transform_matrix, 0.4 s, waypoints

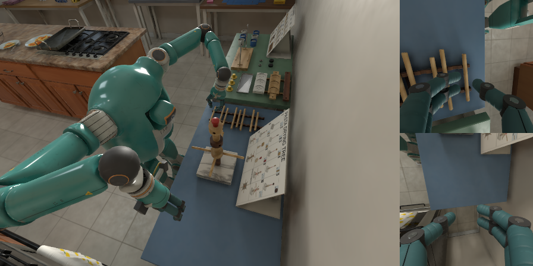R 367 -400 379, 18 1 -98, 98 0 18, 34, tips 0 -26 146, 12 25 146, -12 25 147. L 297 283 127, -25 -3 -97, -96 12 24, 18, tips 0 18 146, 12 -17 146, -12 -17 147. Base. Camera 549 -512 902, -27 58 -77, 95 31 -10
right matrix: 0.002 0.984 0.181 0.367 1.000 -0.003 0.006 -0.400 0.006 0.181 -0.983 0.379; gripper: 0.034; thumb: 0.000 -0.026 0.146; index: 0.012 0.025 0.146; middle: -0.012 0.025 0.147
left matrix: -0.106 -0.963 -0.246 0.297 -0.993 0.117 -0.031 0.283 0.059 0.241 -0.969 0.127; gripper: 0.018; thumb: 0.000 0.018 0.146; index: 0.012 -0.017 0.146; middle: -0.012 -0.017 0.147
base: 0.000 0.000 0.000

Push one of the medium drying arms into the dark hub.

right matrix: 0.002 0.983 0.181 0.368 1.000 -0.003 0.006 -0.401 0.006 0.181 -0.983 0.379; gripper: 0.033; index: 0.012 0.024 0.146; middle: -0.012 0.024 0.147
left matrix: 0.010 -0.965 -0.262 0.277 -1.000 -0.007 -0.012 0.311 0.009 0.262 -0.965 0.031; middle: -0.012 -0.016 0.146
